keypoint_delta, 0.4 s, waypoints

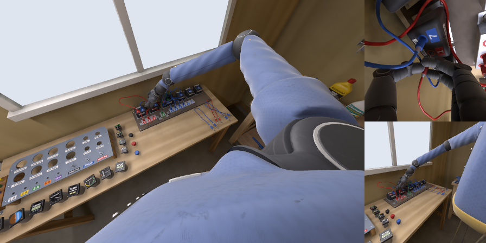R -288 764 694, -57 79 24, -7 25 -97, 0, tips 0 -13 159, 15 1 157, -15 13 161. Base. Head -24 57. Camera 869, 0 84 55, 100 0 0

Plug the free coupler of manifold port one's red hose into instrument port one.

R515498498t500509494i500499499m500489495 B500500500 E501500
